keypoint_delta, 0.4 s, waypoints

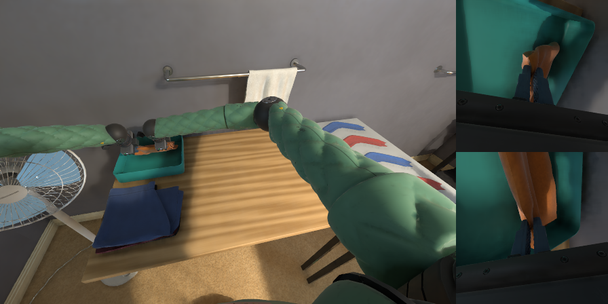R -343 626 709, -10 87 48, -18 -49 85, 7. L -493 628 677, -10 87 48, -17 -49 85, 7. Base. Camera 1494, 0 69 72, 100 -1 0

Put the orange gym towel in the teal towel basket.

R502516487504506484505514478 L502516487505513479504505485 B500500500
